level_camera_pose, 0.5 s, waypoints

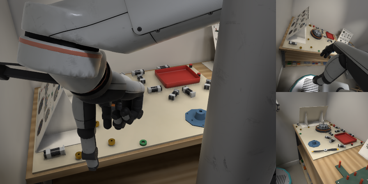R -78 351 395, -1 100 -1, 22 1 97, 99, tips 22 5 177, 34 124 178, 9 127 178, -14 57 94, -30 56 85. Base. Camera 628, -1 52 86, 100 2 0
R481588349499600499522501597099t500500500i500500500m500500500r500500500l500500500 B500500500

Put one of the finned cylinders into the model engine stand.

R497597379497600502548500588058t500521500i500476500m500477500
